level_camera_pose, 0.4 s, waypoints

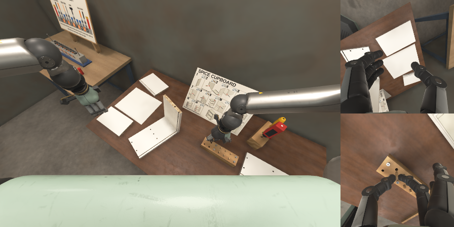R 250 676 253, -1 100 0, 98 1 18, 3, tips 0 -12 145, 23 83 143, 0 9 147, -23 84 142. L -356 497 371, -9 97 23, -44 -24 87, 64, tips 0 41 145, 23 -40 147, 0 -40 147, -23 -39 147. Base. Head 0 57. Camera 774, 0 84 54, 100 0 0
R563669313499600500598501518003t500500500i500500500m500500500r500500500 L411624343491597523456476587064t500500500i500500500m500500500r500500500 B500500500 E500500

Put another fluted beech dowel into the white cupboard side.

R562668313499600501598501518000t500506497i500495502m500489496r500495503 L411624343492597523456476586063 B500500501
